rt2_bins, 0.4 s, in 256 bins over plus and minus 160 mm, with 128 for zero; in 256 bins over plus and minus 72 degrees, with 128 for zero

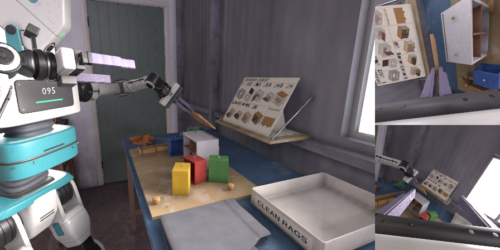R 400 8 460, 45 89 -7, 86 -42 28, 128. L 488 528 265, 62 46 -64, -51 -37 -77, 8. Base. Camera 767 -558 448, -26 94 -22, 96 26 0

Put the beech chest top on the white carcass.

0 128 128 128 128 128 128 0 129 116 127 132 122 128 255 128 128 128
